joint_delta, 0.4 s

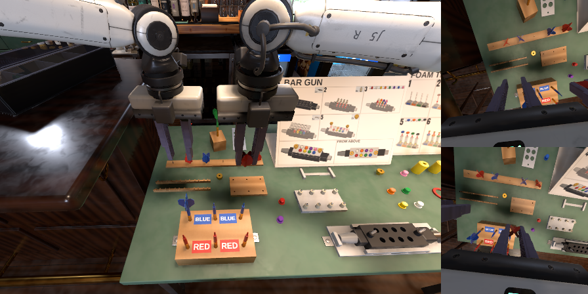R joints 108 22 -93 96 -74 92 -108, 431 -52 1048, 1 0 -100, 5 -100 0, 24. L joints 124 24 -120 95 121 -75 58, 459 107 1031, -1 0 -100, -2 -100 0, 36. Torso joints 377. Base. Camera 152 1 1350, 72 1 -69, 2 -100 0

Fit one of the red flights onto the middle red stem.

R539455522627553471669477 L397436482286483498413500
